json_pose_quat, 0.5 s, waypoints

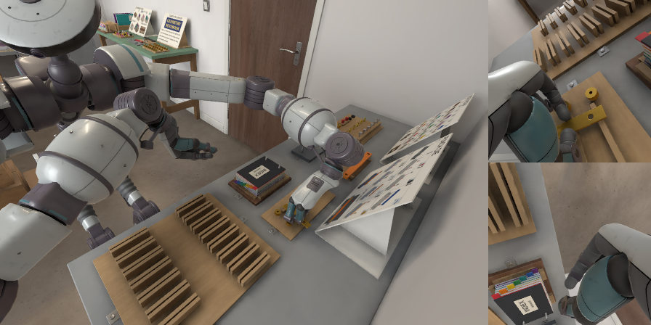R 496 216 144, 59 74 -33, -56 7 -83, 4, tips 21 41 153, 24 76 154, 9 54 93. L 809 292 8, 0 -1 -100, 11 99 -1, 4, tips 24 -41 133, 27 -76 134, 9 -55 79. Base. Camera 948 -196 584, -47 63 -62, 77 64 6
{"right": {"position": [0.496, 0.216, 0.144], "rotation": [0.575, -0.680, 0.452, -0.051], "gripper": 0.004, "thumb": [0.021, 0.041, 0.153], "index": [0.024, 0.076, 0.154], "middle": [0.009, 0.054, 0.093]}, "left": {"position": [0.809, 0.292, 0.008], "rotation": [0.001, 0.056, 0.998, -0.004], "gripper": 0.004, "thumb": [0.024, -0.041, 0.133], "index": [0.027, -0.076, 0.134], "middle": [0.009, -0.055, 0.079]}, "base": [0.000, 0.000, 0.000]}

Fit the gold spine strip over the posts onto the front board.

{"right": {"position": [0.497, 0.216, 0.143]}, "left": {"position": [0.801, 0.294, 0.023], "rotation": [0.001, 0.057, 0.998, 0.001], "gripper": 0.000, "thumb": [0.025, -0.045, 0.131], "index": [0.028, -0.071, 0.133], "middle": [0.009, -0.056, 0.079]}}
